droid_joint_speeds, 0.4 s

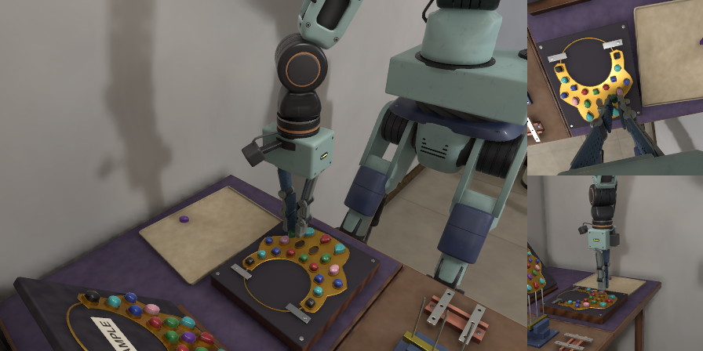R joints -13 46 -26 116 42 27 -47, 452 -65 75, 0 -1 -100, 5 -100 1, 12. Torso joints 352. Base. Camera 843 246 494, -60 -59 -54, -69 72 -3

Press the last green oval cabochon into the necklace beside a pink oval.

[0.01, 0.03, 0.08, 0.06, 0.10, -0.11, 0.05, 0.94, 0.000, 0.000, 0.000, 0.000]
